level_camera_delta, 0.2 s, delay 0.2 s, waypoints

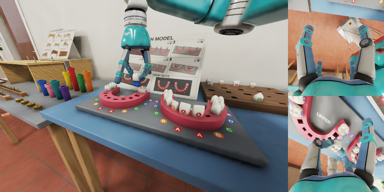R -22 60 308, 0 100 0, 84 0 -55, 18, tips 0 -16 123, 80 0 120, 0 15 123, -81 0 120. L -229 -118 139, 0 100 0, 88 0 48, 126, tips 0 73 123, 73 0 123, 0 -73 123, -73 0 123. Base. Head -29 23. Camera 973, 0 39 92, 100 0 0

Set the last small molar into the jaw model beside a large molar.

R500520500500501500485t500510495i500500500m500485493r500500500 L500500500 B501500500
